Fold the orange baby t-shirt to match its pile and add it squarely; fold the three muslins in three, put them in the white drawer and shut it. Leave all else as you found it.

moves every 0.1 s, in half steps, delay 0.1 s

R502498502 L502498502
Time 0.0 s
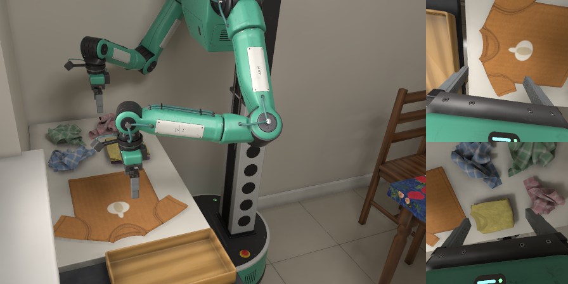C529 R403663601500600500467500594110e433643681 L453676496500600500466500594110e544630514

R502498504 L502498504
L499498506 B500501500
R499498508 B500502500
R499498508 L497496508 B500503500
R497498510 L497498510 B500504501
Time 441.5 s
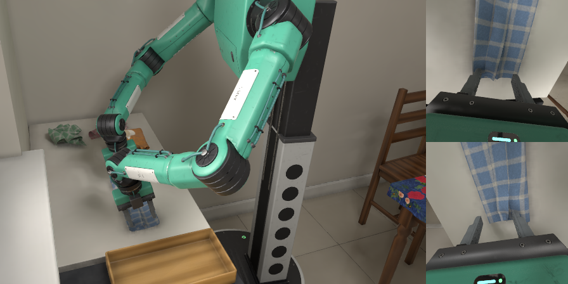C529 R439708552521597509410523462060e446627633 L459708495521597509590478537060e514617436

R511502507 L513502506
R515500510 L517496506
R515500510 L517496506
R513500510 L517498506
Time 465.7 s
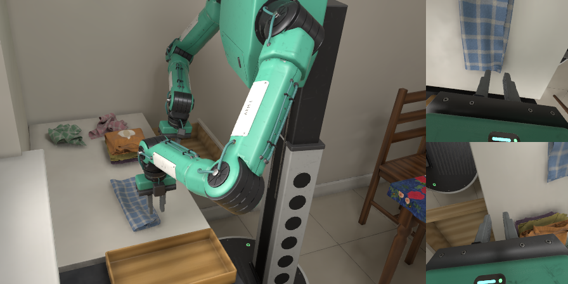C529 R470698579484598507410488459024e473630666 L469701499500600500592500539025e521621426

R440508447495494487500
R442510445495494487500
R440508445495496487500
R440508445495496487500
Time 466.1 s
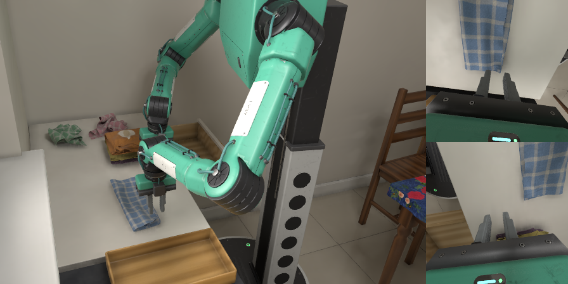C529 R457700567493600503410495456024e466631656 L469701499500600500592500538025e521621426

R444508449495496489500
R460510463497496494500
R476514481
R487516490
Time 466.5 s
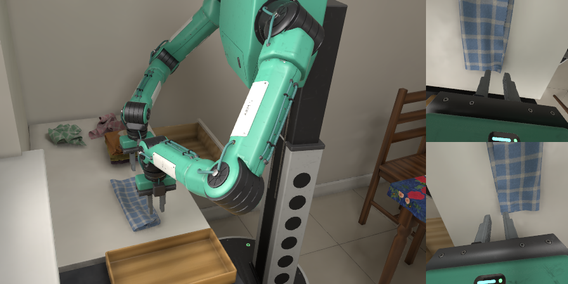C529 R445702557500600500411501454024e460631646 L469701499500600500592500539025e521621426

R489516493
R493508495
hold
hold
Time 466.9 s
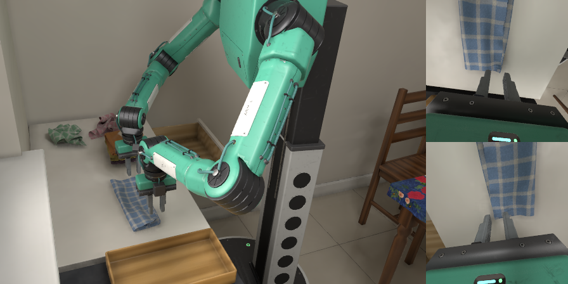C529 R443705555501600500411501454024e460631644 L469701499500600500592500539025e521621426

hold
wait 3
R504498502
hold
hold
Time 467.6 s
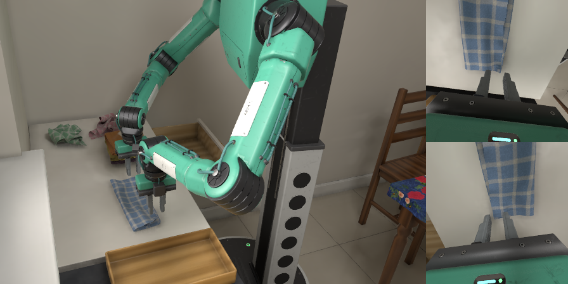C529 R443705555500600500411500454024e460631644 L469701499500600500592500539025e521621426

hold
R500504502498500504500 L502510502498498504500
R500508504495500507500 L500522504497498508500
R501510506495500509500 L499528506497498510500
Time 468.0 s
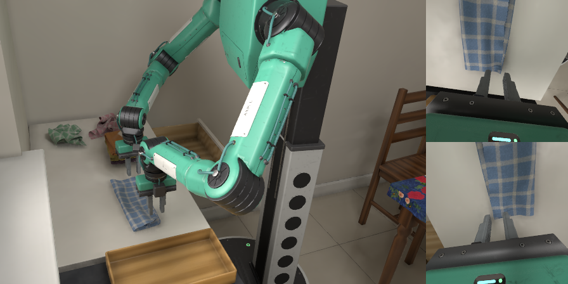C529 R443706555499600499411498454024e460631644 L469702499499600499592502539025e522621426

R501510506495502509500 L499528506495498509500
R499514506 L502524504
R500516502 L502518502
R500516500 L502514500
